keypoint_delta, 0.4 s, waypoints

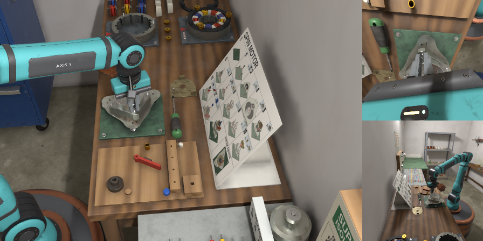R -163 911 925, 0 100 0, -93 0 -38, 8. Camera 1801, -1 73 69, 100 1 0

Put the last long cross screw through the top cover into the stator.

R501510500492500497507500504
